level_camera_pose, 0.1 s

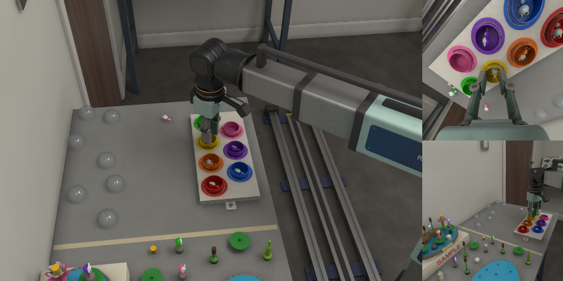R -4 811 816, 0 100 0, -49 0 -87, 25. Base. Camera 861, 0 72 70, 100 0 0
R499703454500600500451500413025 B500500500

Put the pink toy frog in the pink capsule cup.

R489701462500600500453500412032
